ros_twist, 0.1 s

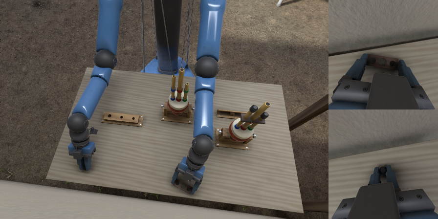R 816 -266 21, 61 0 -79, 0 -100 0, 19. L 842 172 20, 58 -21 -79, -35 -94 -1, 81. Base. Camera 911 112 881, -43 -7 -90, -12 99 -2

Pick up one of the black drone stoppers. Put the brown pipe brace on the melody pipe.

right_twist: {linear: {x: 0.002, y: 0.000, z: 0.053}, angular: {x: 0.00, y: 0.00, z: 0.00}}
right_gripper: {position: 0.000}
left_twist: {linear: {x: -0.004, y: 0.002, z: 0.051}, angular: {x: 0.00, y: 0.00, z: 0.00}}
left_gripper: {position: 0.071}
cmd_vel: {linear: {x: 0.000, y: 0.000}, angular: {z: 0.00}}
